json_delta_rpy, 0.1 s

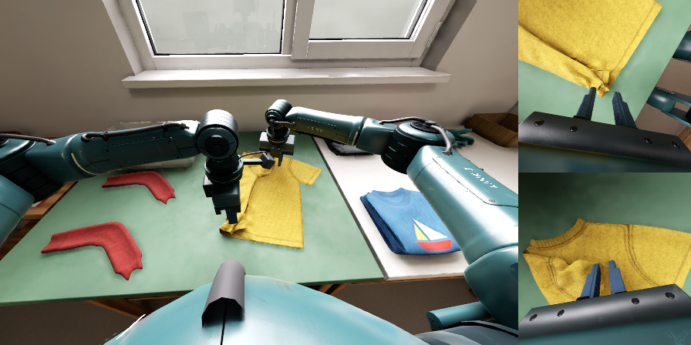R 594 -143 28, 20 -7 -98, -33 -94 0, 16. L 356 17 86, -1 0 -100, -100 3 1, 31. Base. Head -8 43. Camera 112 -12 436, 72 -10 -68, -14 -99 0

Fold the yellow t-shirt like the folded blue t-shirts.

{"right": {"position": {"x": -0.5, "y": -1.0, "z": 6.5}}, "left": {"position": {"x": -1.5, "y": -4.4, "z": 1.8}, "rotation": {"roll": 0.0, "pitch": 0.0, "yaw": 3.3}}}
